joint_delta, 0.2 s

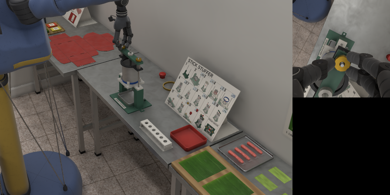R joints 110 35 -113 131 -71 5 154, 566 -129 324, 0 0 -100, 87 49 0, 19, tips 0 -22 176, 15 19 178, -15 19 178. Torso joints 813. Base. Camera -200 -2009 1330, 36 75 -56, 90 -43 1

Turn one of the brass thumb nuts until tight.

R494500506497493502603485t500528488i500478491m500480492 B500500500
